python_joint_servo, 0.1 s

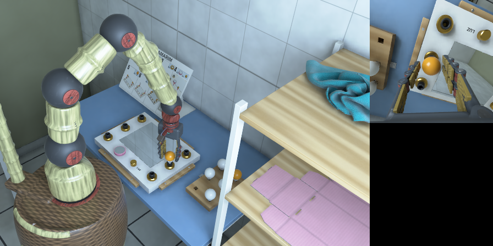R joints 27 7 42 107 1 23 -28, 416 -198 103, 1 0 -100, 1 100 0, 53. Torso joints 296. Base. Camera -645 -665 1307, 70 27 -66, 40 -92 5
arm.servo_j([0.480, 0.124, 0.736, 1.867, 0.013, 0.405, -0.483])
arm.gripper.move(0.053)
torso.move(0.296)
base.move(0.000, 0.000, 0.000)

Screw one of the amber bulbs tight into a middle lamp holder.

arm.gripper.move(0.038)
